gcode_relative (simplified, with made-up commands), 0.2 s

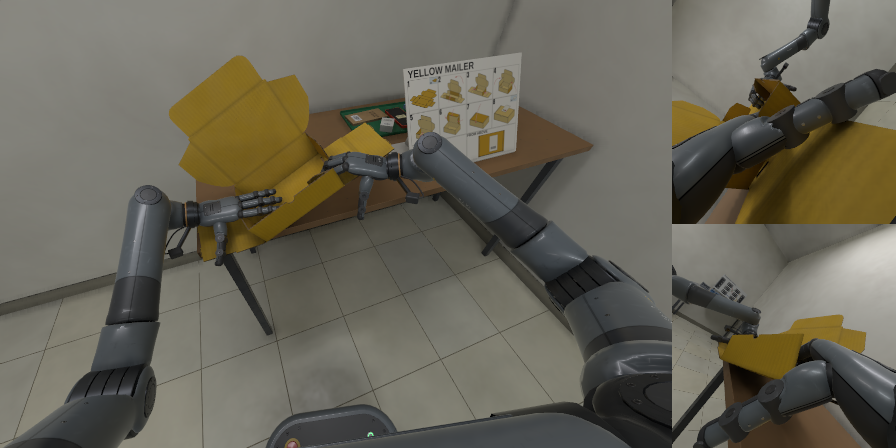R 612 -69 837, 17 60 -78, 21 76 62, 93, tips 70 -28 103, 27 81 125, 6 81 125, -16 81 121. L 608 156 737, 29 -49 -82, -5 85 -53, 96, tips 123 0 32, 34 -147 91, 6 -153 101, -22 -146 95. Base. Head -7 49. Camera 124 -10 1259, 66 -8 -75, -12 -99 0

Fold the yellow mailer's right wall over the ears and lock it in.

T1 G91 G1 X0.0 Y0.0 Z0.0 A0.0 B0.0 C0.0 S92.1
T1 M100 (thumb) 8.2 2.0 -5.1
T2 G91 G1 X0.0 Y0.0 Z0.0 A0.0 B0.0 C0.0 S95.9
